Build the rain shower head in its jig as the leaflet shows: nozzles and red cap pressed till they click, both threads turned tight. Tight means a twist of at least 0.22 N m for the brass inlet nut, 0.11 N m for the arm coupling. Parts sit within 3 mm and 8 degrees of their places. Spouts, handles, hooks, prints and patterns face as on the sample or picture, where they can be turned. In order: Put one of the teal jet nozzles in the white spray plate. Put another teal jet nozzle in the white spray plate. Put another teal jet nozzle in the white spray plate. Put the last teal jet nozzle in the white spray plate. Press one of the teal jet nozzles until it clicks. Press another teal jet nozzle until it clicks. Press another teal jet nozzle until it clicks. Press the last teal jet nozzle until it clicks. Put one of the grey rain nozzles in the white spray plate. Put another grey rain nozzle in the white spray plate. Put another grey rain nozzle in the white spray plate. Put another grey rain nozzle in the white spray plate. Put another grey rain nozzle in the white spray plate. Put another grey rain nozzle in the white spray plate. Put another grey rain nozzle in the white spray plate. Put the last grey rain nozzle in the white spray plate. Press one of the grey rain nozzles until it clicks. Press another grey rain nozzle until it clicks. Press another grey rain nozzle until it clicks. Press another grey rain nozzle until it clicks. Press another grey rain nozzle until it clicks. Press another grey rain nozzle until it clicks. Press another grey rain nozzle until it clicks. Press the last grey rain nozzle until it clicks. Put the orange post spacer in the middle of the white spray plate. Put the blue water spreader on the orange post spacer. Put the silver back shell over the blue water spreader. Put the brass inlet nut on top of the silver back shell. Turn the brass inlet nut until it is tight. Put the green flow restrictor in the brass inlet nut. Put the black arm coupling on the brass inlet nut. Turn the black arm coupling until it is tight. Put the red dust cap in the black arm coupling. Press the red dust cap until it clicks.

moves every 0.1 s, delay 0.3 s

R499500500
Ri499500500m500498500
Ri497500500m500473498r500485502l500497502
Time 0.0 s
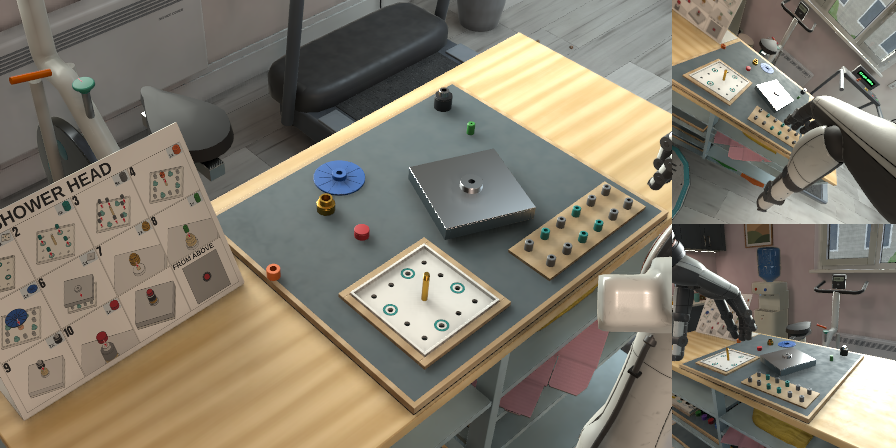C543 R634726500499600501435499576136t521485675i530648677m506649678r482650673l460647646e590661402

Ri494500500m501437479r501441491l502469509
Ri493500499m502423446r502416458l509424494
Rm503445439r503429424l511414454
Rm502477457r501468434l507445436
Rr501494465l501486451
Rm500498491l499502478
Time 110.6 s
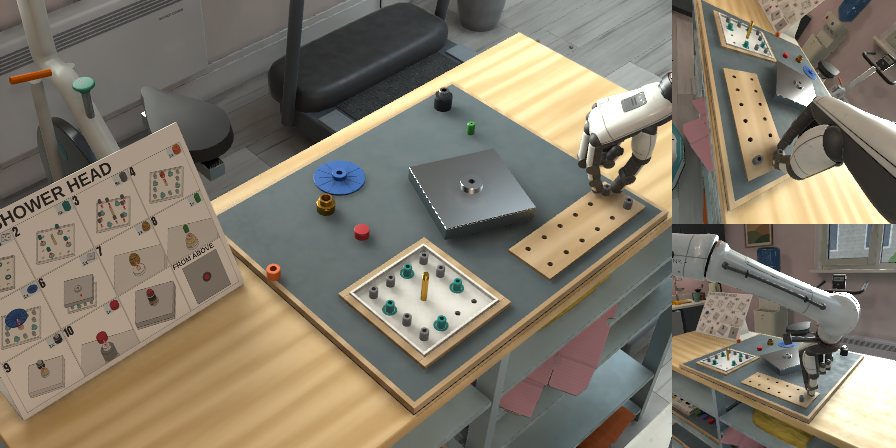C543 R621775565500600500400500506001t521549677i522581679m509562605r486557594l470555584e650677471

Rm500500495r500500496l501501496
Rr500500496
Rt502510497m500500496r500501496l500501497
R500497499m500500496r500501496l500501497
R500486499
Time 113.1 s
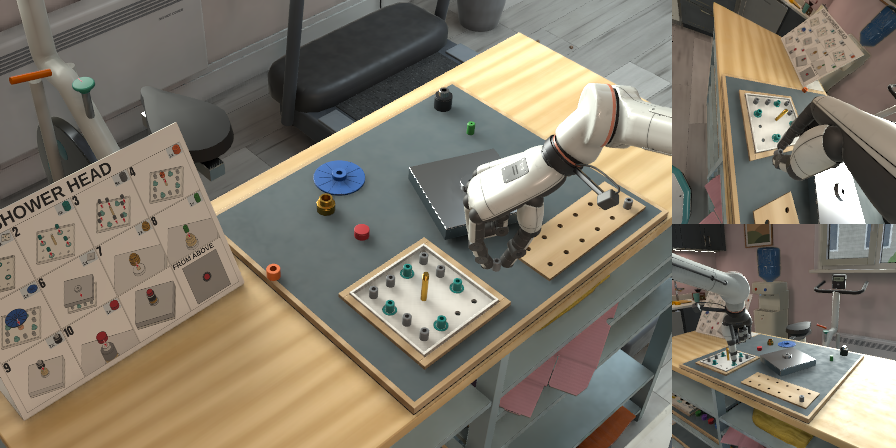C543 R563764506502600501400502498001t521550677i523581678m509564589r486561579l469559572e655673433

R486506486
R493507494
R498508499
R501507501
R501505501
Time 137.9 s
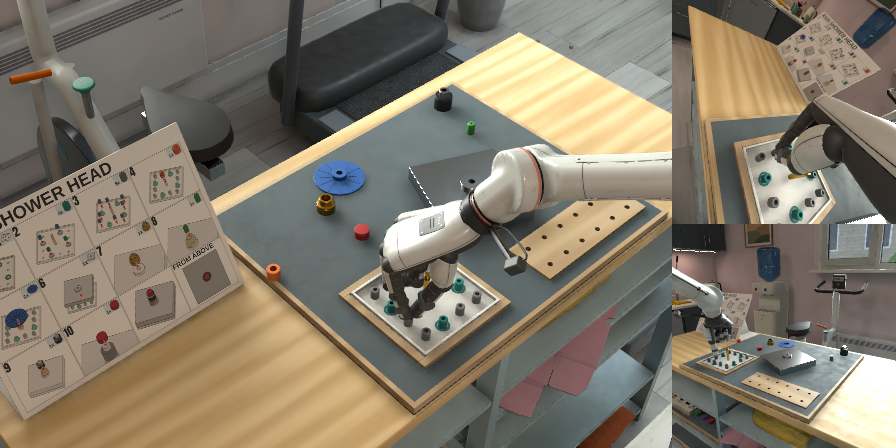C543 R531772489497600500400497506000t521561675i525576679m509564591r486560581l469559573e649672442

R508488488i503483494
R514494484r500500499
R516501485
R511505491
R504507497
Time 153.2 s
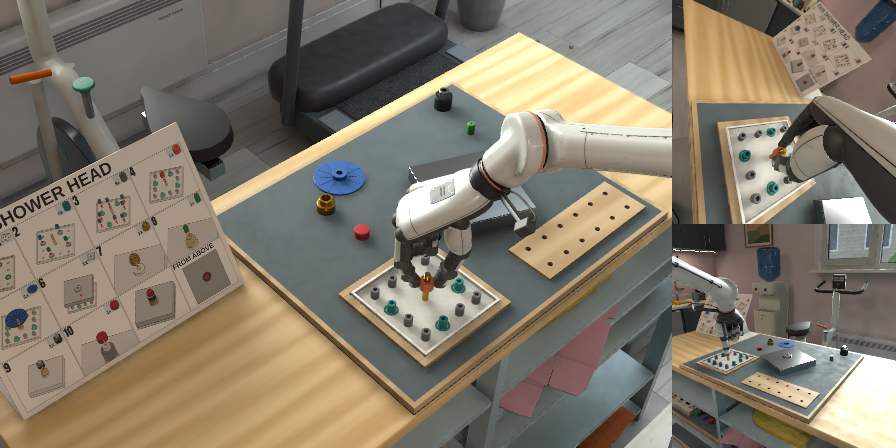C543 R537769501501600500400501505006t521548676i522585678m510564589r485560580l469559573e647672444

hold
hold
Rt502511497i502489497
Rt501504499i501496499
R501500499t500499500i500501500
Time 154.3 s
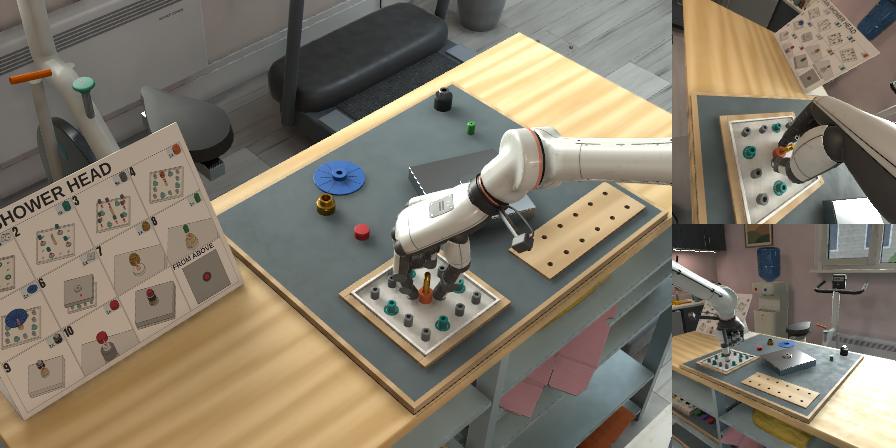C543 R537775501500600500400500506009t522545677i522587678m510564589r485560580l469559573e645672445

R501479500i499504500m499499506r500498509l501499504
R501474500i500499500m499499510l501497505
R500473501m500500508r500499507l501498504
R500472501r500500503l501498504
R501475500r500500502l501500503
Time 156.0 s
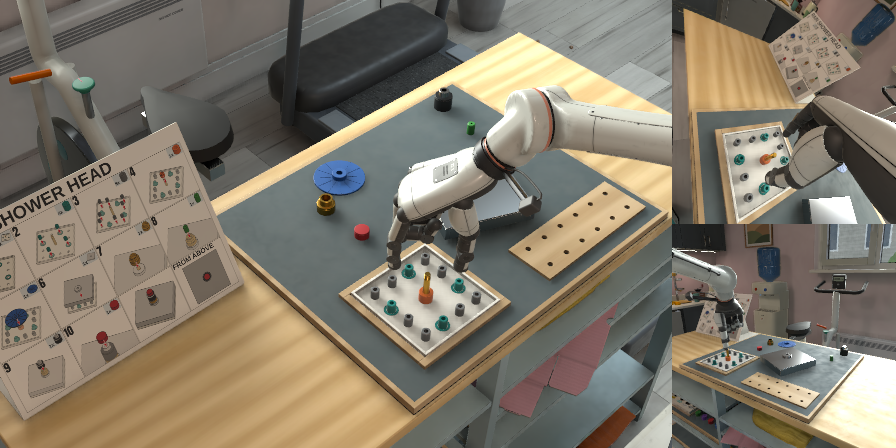C543 R538758501500600500400500505062t521511680i520626681m509562606r486557594l470555584e649672441

hold
Rt500499500
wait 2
R497497507t500504501i500498500
R493495516t500509502i500492501
R489495527t500514501i500490500
R485496535t500512501i500494499
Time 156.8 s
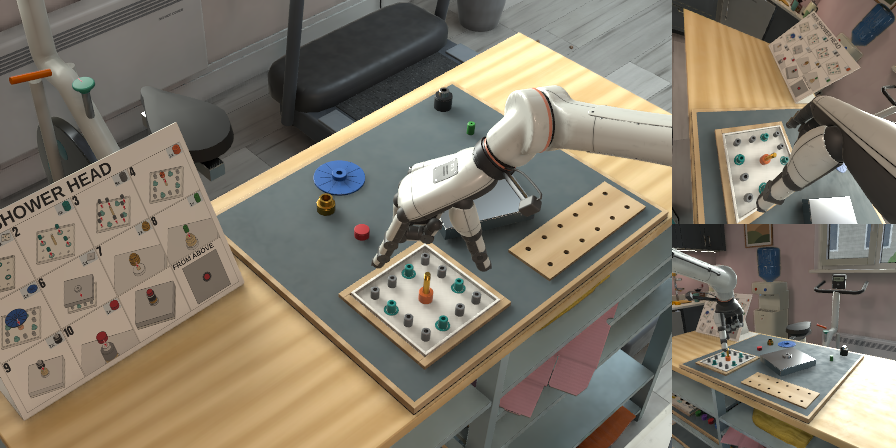C543 R538758501500600500400500505098t522484675i522644678m509562606r486557594l470555584e649672441

R482496542
R480497546i500495499
R479497548t499502498i499491499
R479498549t499508499i499491499
R480499548t500510500i500489500
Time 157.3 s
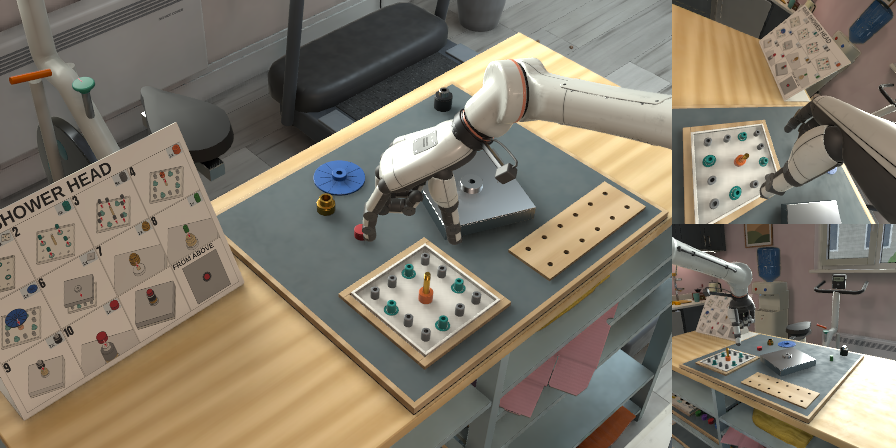C543 R530756517501600500400501505074t522501679i522631679m509562606r486557594l470555584e638673452

R480500548t500511500i500487495
R479503548t500511500i500487490
R479507548501501501500t500510500i501488482
R479512547t500509496i502490483
R481515545t500509490i502492490
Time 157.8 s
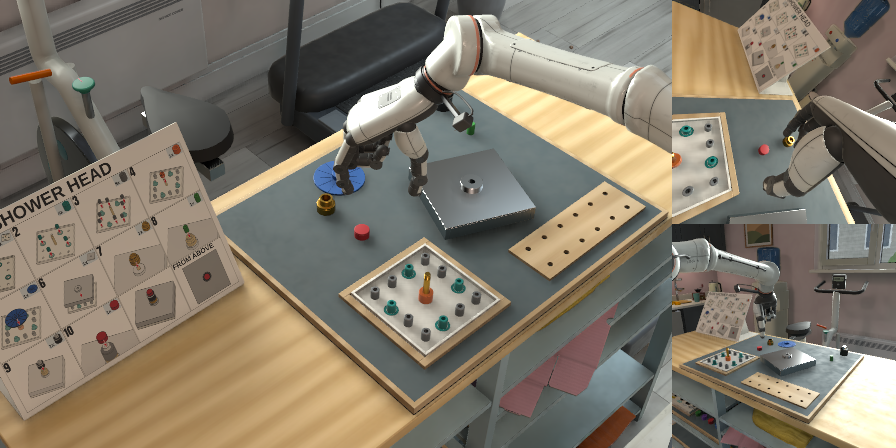C543 R518755543501600499400501505057t521510677i521614677m509562606r486557594l470555584e621682472

R483518540t501510481i501497496
R485519534t501509482i500498500
R489522525t501509488
R493522517t499499504i500496499m500500499
R496516508t499497503i500499500m499500500
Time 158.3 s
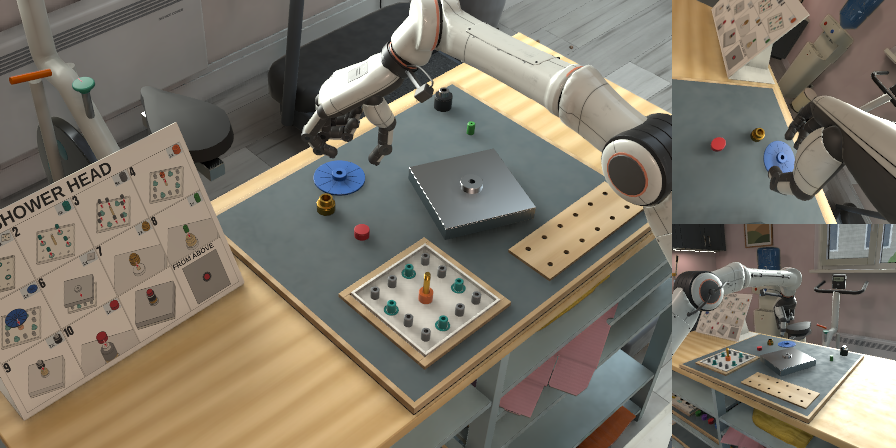C543 R506763568501600499400501505032t522527667i524598657m509562606r486557594l470555584e606702493

R499510502t501501498
R500505499
R501503499t501504496
R501501499t500503499m501500500
Rt500502499
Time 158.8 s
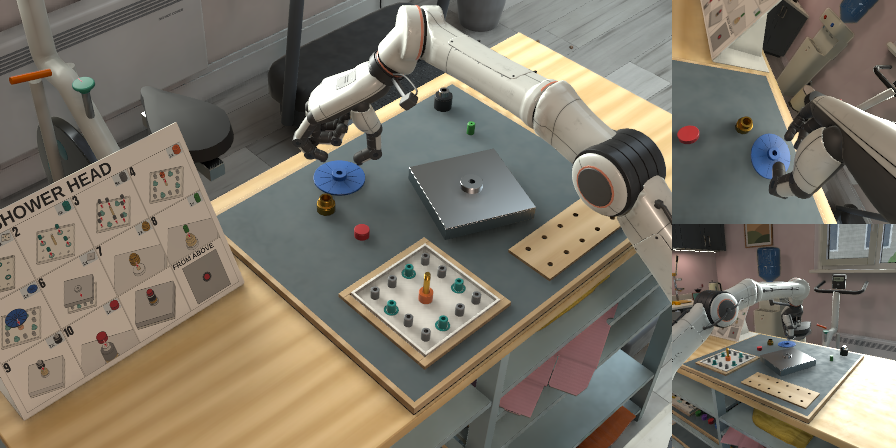C543 R502773577501600500400501505027t522531659i524596657m508562605r486557594l470555584e601713500

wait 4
R501499499
hold
hold
R501501499
R501505498
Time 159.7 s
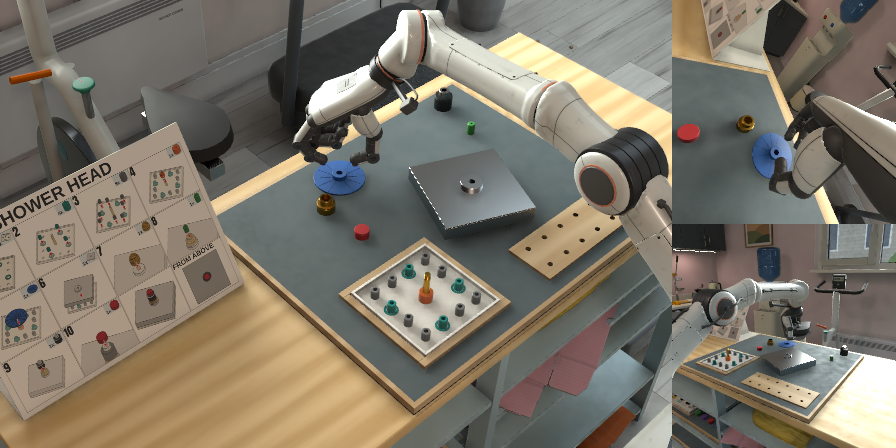C543 R502774576500600500400500506021t524537654i524597657m509562605r486557594l470555584e602712500

R501511498
R501515499
R501514500
R501511500
R501505499
hold
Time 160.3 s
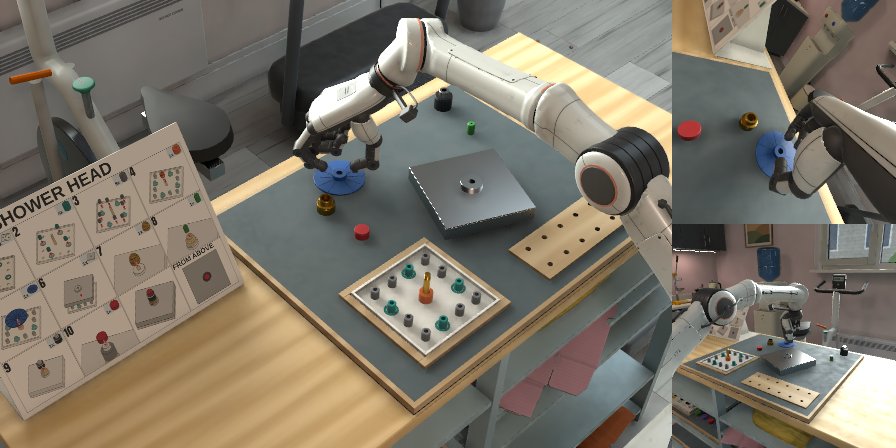C543 R502779576500600500400500506021t524537654i524597657m509562605r486557594l470555584e602711500

hold
Rt500502500i500498500
Rt501504500i501495500
Rt501504500
R502501500t501504500i501496500
Ri500496501
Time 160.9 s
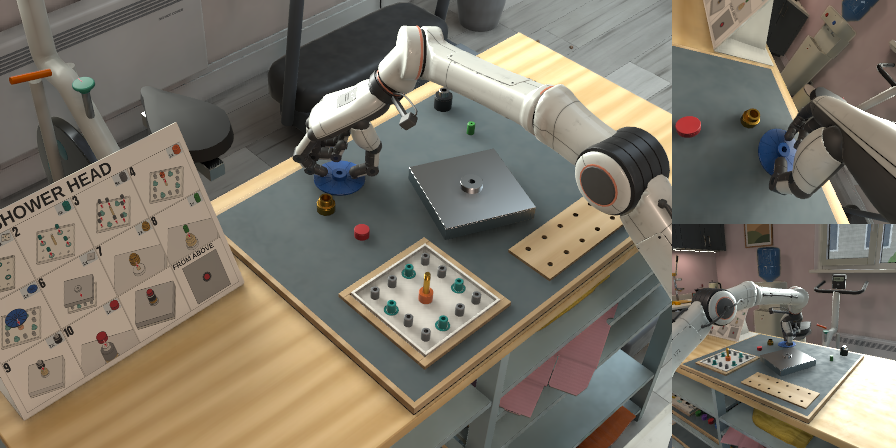C543 R502781576500600500400500506020t524537654i524595656m509562605r486557594l470555584e602711500

Rt500502500i500496501
Rt500502500i500496501
Rt499498500i500496501
Rt500499500i499500500
Rt500503499i500498499m500500499r500500499l500500499
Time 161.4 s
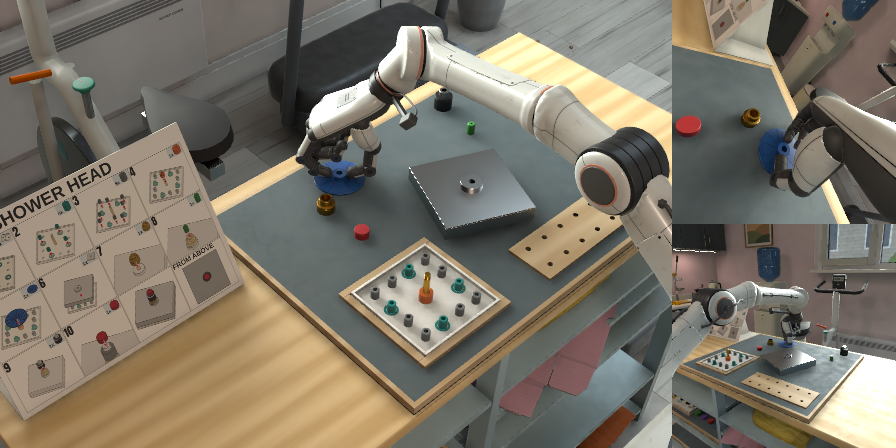C543 R502781576500600500400500506011t525542655i525588656m509562605r486557594l470555584e602711500

Rt501507498i501496498m500499495r500500496l501500496
Rt501508498i501494498
R501499499t501506498m500500495r500500496l501501496
R501492499t501507498i501493498m500500495r500500496l501501496
R502483498r500501496
R504473492t500507498m500500496r500501496l500501497
R508468485t500508497i501493497m500500496r500501496l500501497
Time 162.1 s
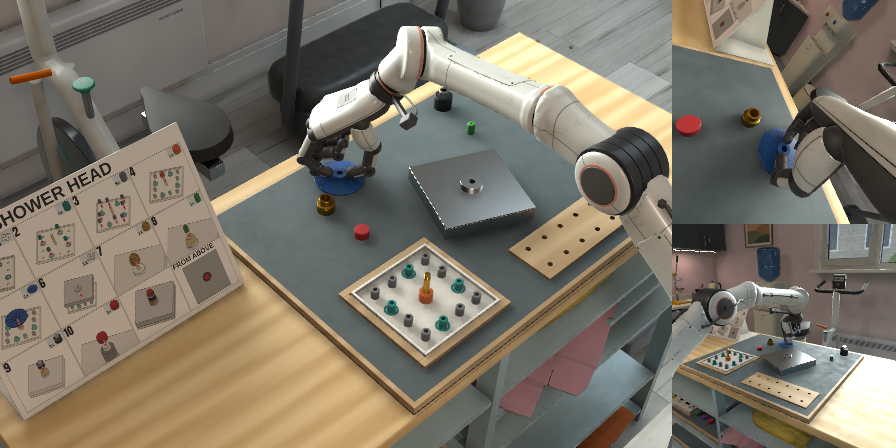C543 R502781576500600500400500506009t525544654i525586656m509561600r486557590l470556580e602712500

R512466474
R517468465m500501496r500501496l500501497
R519472458
R521476455
R521482454m500502498r499502498l500501499
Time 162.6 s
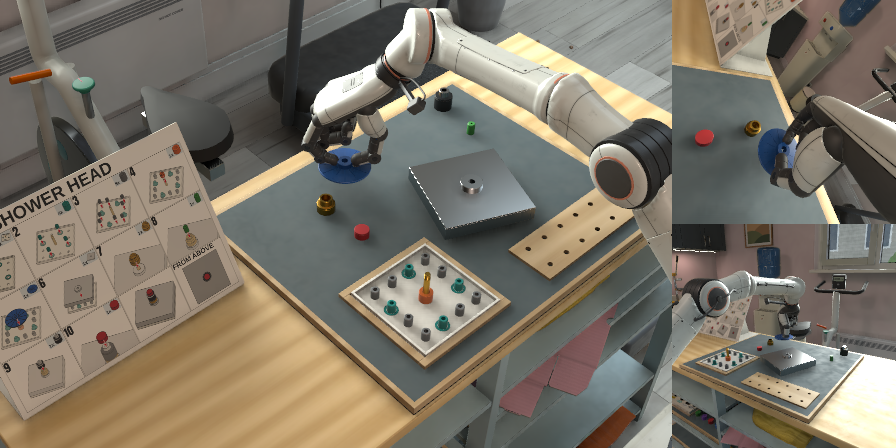C543 R505769570500600500400500506008t525544655i525586656m509561593r486558583l470557575e606702494

R522486452
R522491451
R523496450i501492497r500502499
R523499451
R522500451
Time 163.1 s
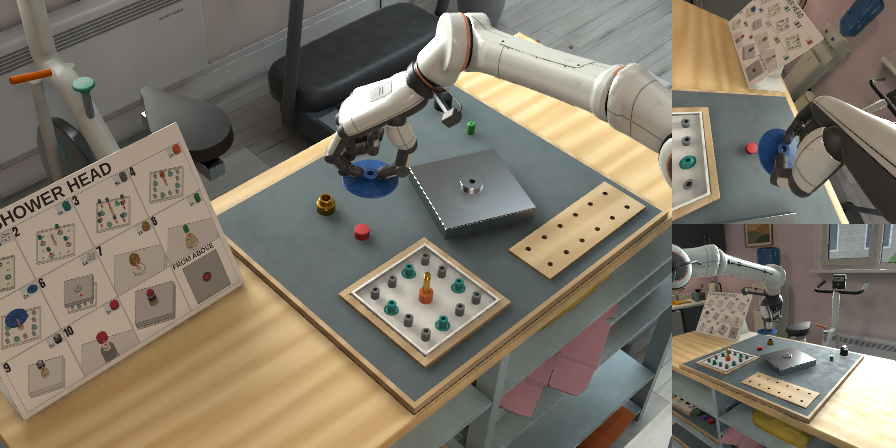C543 R517757546500600501400499506009t525544654i525586656m509564589r486560580l469559573e620683473

R523501450
R522502453
R520503458
R517504464
R513504473
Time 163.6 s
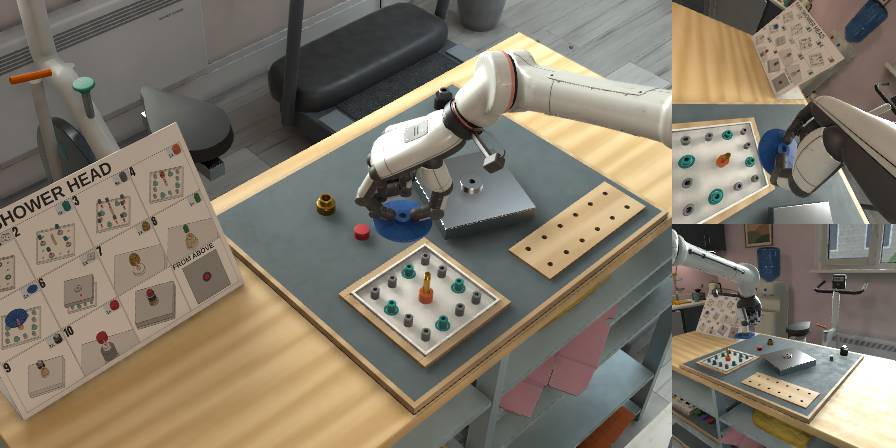C543 R529757520500600501400500506009t525544654i525586656m509564589r486561579l469559572e637674453

R508504483
R504505492
R501507498
R501507500
R501505500
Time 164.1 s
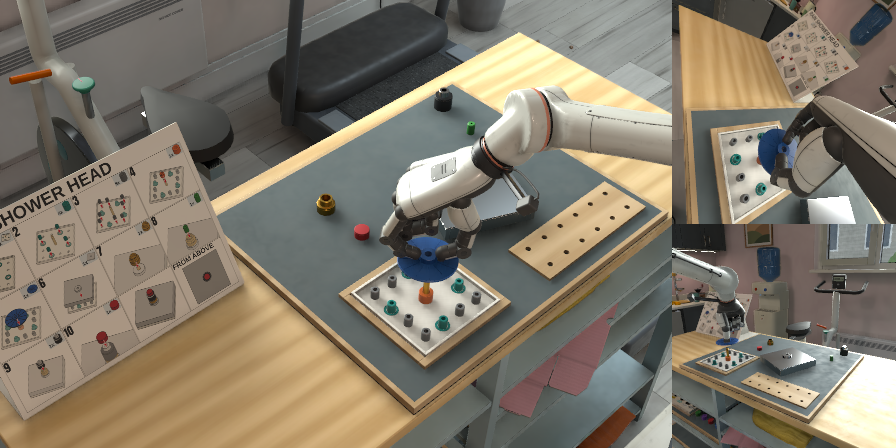C543 R537759503500600501400500506009t525544654i525586656m509564589r486561579l469559572e649672442

hold
hold
hold
hold
hold
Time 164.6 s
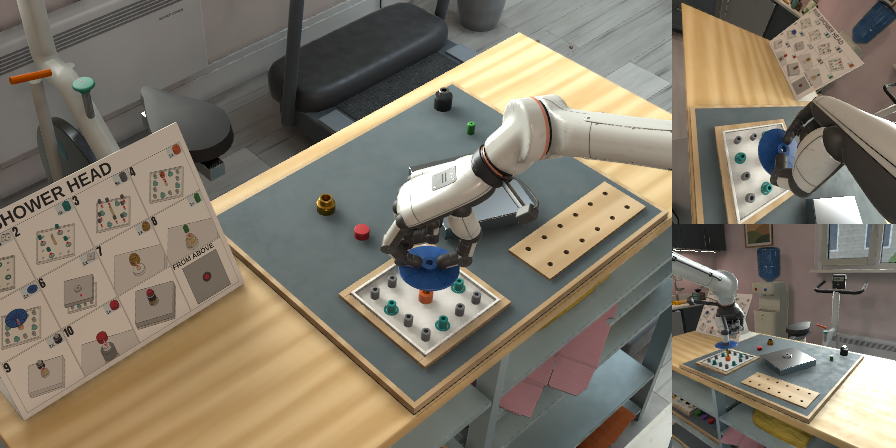C543 R537762502501600500400501506009t525544654i525586656m509564589r486561579l469559572e648672442

R500500501
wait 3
R501501499500500501500
R502503499
R502504499
R501504500
R500505500
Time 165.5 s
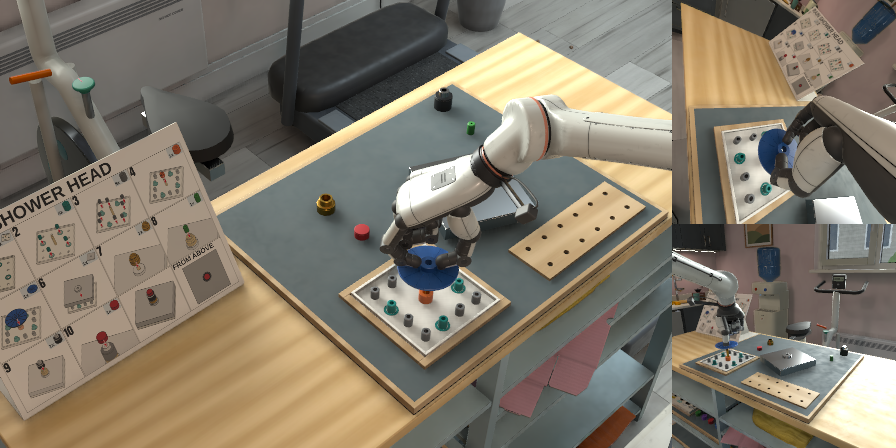C543 R537763502500600500400500506009t525544654i525586656m509564589r486561579l469559572e648672442

R501505500
R501503500
hold
hold
hold
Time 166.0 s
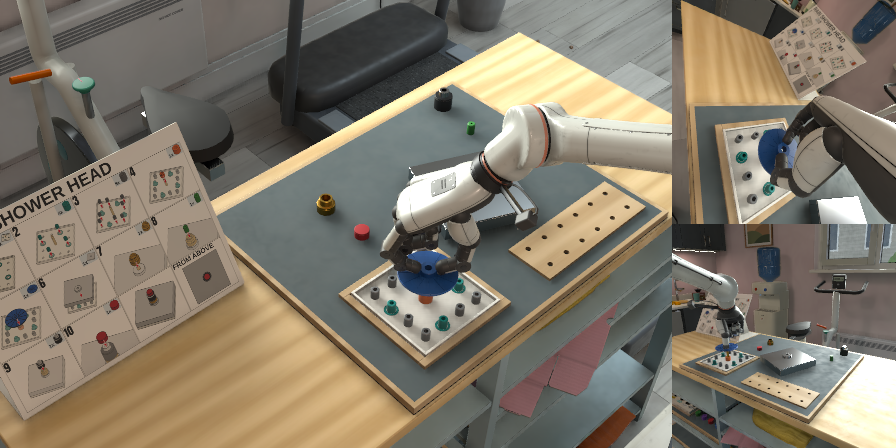C543 R537766502500600500400500506009t525544654i525586656m509564589r486561579l469559572e648672443

R501507500
R501515500
R501519500
R501517500
R501513499
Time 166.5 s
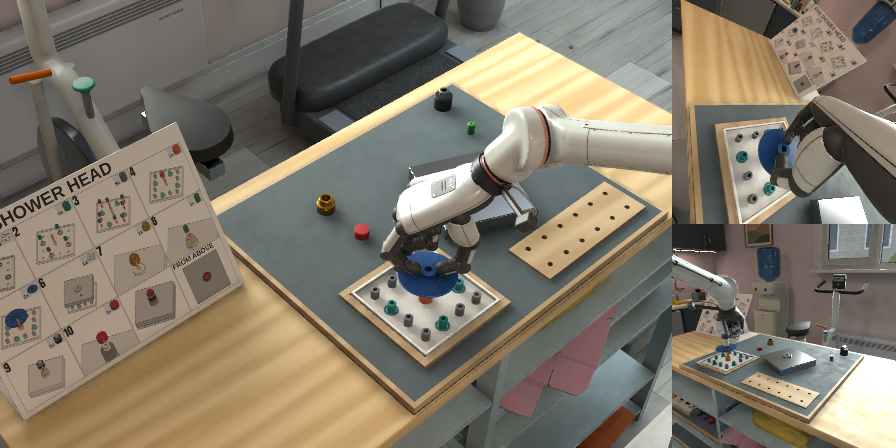C543 R537767502500600500400500506009t525544654i525586656m509564589r486561579l469559572e647672443

R501508499
hold
hold
hold
Rt500503499i501496498
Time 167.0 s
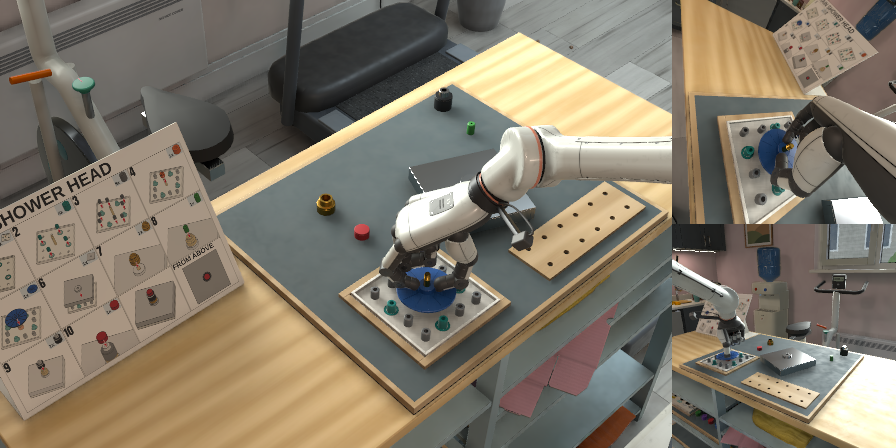C543 R537775502500600500400500506009t524544654i525586656m509564589r486561579l469559572e645672445

Rt501500500i500499500
Rt500499500i500501500
Rt500498500i500502500
Rt500498500
R500498500t500497500i500502500
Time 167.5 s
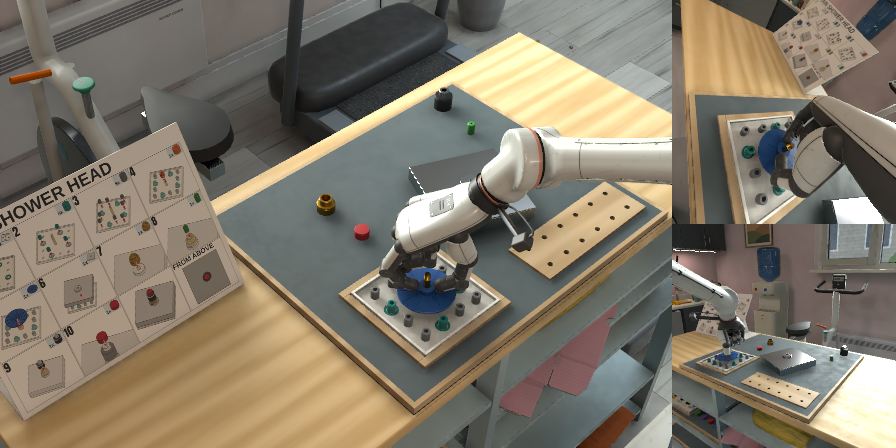C543 R537775502500600500400500506011t524543655i525586657m509564589r486561579l469559572e645672445

Rt500492500i499509499m500499506r500498505l501498503
R501498500t499491500i498512500m500499508l501496505
R501491500t499494500m500499508r500497510l500499506
R502483501m499500508l500499504
R504480507500501500500i500501500m499499507r500500505
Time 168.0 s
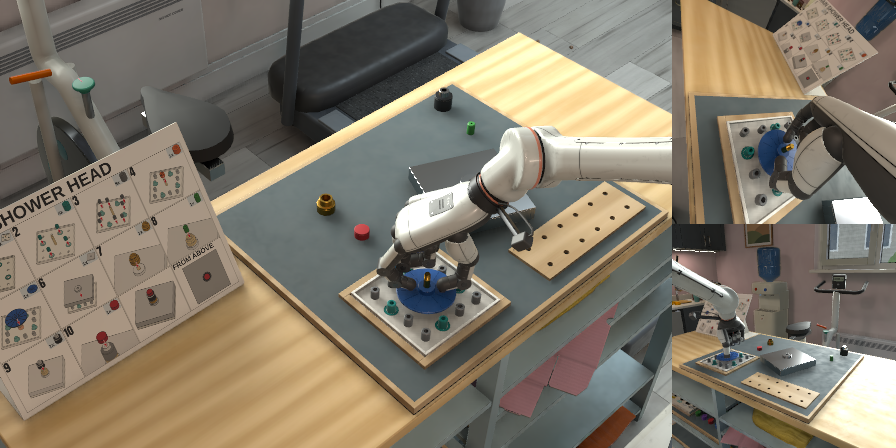C543 R537775502500600500400500506020t524537655i524593656m509563592r486560582l469558574e645672445

R507482515499503500500m500499506r500500503l501500502
R510484525499505500500r500500503l501500502
R514486533500506500500m500500502l501500502
R517487539500507500500r500499502l500500502
R518489542500508499500l500500503
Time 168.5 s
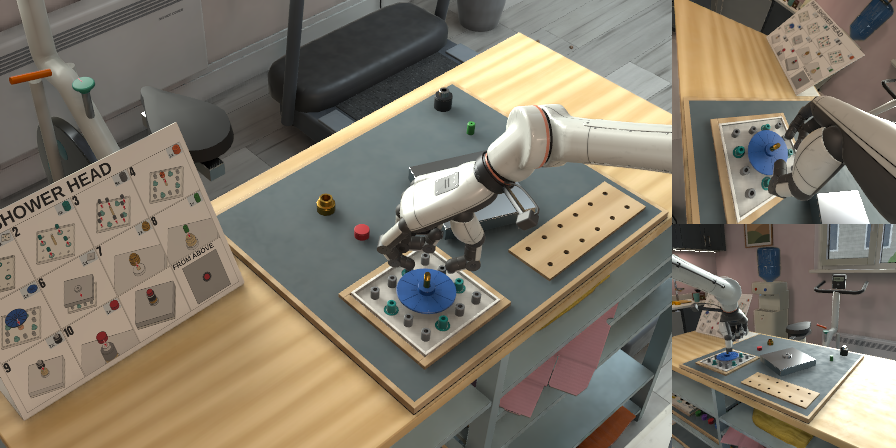C543 R539767506499600499400500509027t523533655i523600657m509562604r486558591l469556580e647672444

R518493544501509499500
R519496545501509500500
R519499544501508500500l501499501
R519500546501509499500
R518502544501509499500
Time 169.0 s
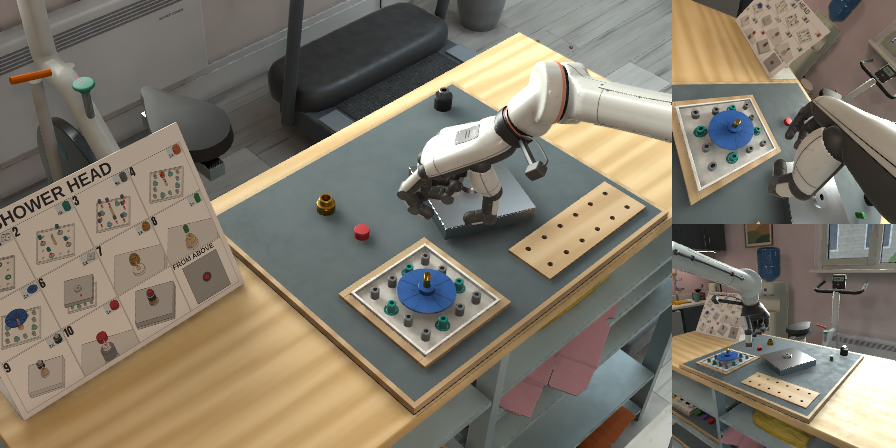C543 R548761529499600499403500523027t523533655i523600657m509562605r486557594l469556584e644673447

R518503542501508500500
R517503538501507500500
R514504532501507500500
R510504523501505500500
R506505515501503499500
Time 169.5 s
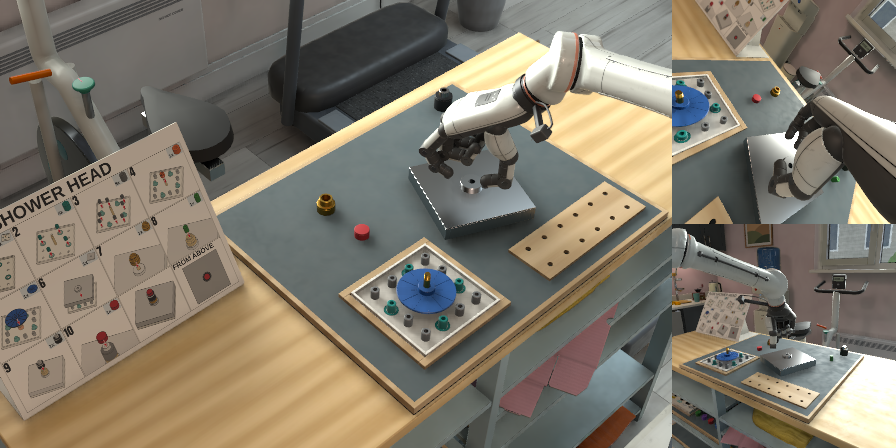C543 R557762553499600499408500538027t523533655i523600657m509562605r486557594l470555585e640674457

R503506507
R501507501
R501506499
R500504499
R500502499
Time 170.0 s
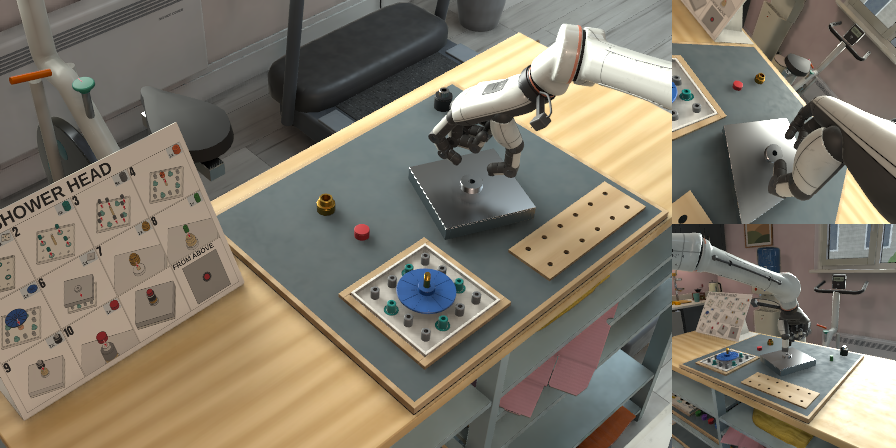C543 R561765563500600499410501544027t523533655i523600657m509562605r486557594l470555585e638676464

hold
hold
hold
R500502498
R500505498
R500511498501499501500
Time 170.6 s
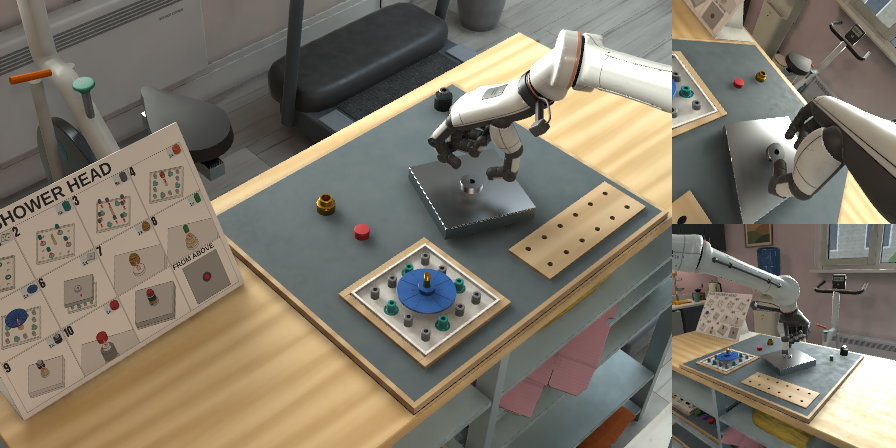C543 R561767563500600500410500544027t523533655i523600657m509562605r486557594l470555585e638676464

R501515499
R501514500500500500500
R501510499
R500505499
hold
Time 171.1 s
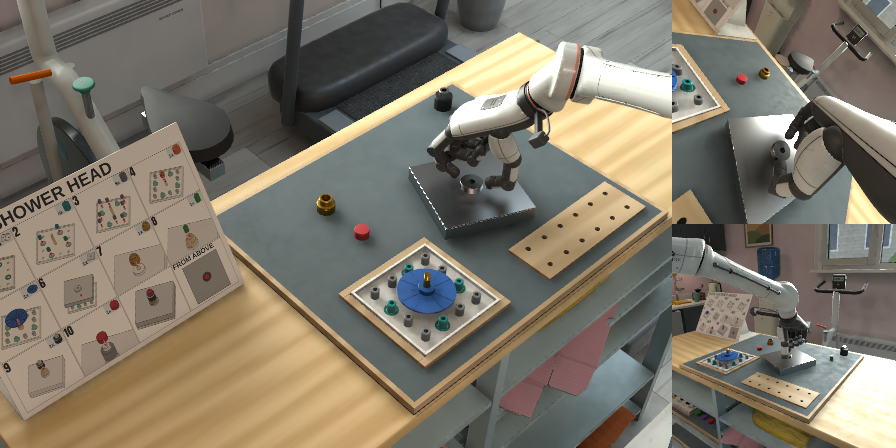C543 R561773562500600500410500544027t523533655i523600657m509562605r486557594l470555585e637676465

R501501499
hold
Rt501505500i500498501
Rt501507500i500496501
R501500499i501495501
Rt500499499i501495500
Ri501495500
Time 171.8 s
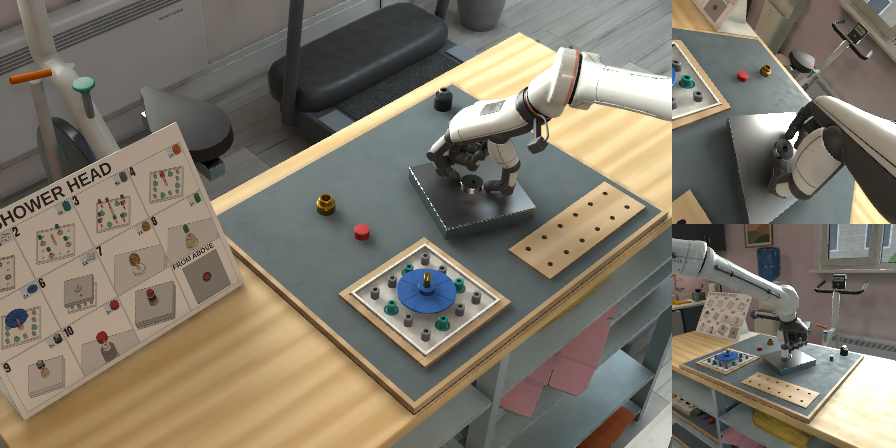C543 R561775563499600500410499544025t523534655i524599656m509562605r486557594l470555585e637676466

Rt500503498i500496498m500500499r500501499l500500499
Rt501509497i501494497m500500495r500500496l500500497
Rt501514496i501491496l501500496
R501498499t501512497m500500495r500500496l501501496
R501491499t501512497i502490497m500500496r500500496l501501496
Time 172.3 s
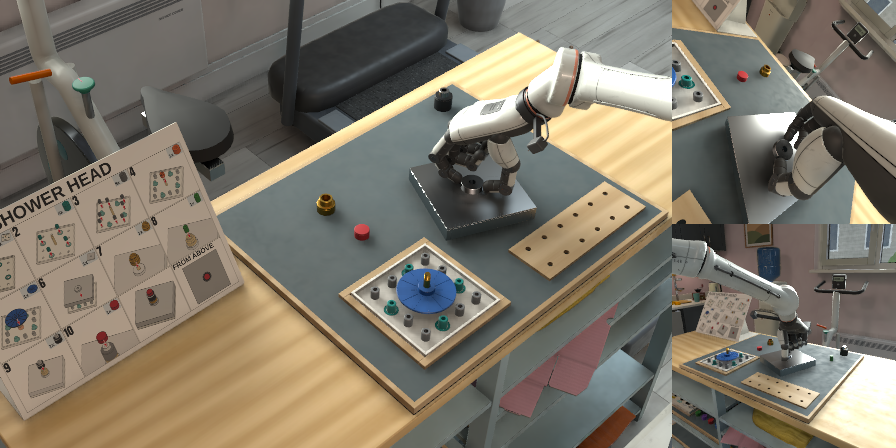C543 R561775563500600500410499544021t524535654i525593656m509562605r486557594l470555584e637676466

R500483498m500500496r500500496l501501496
R498473493500499500500t501512496i502489496m500500496r500501496
R495467486500497500500m500500496r499501496l500501497
R491465476500495500500m500500496r499501496l500501497
R488469467500494500500m501500496r499501496l500501497
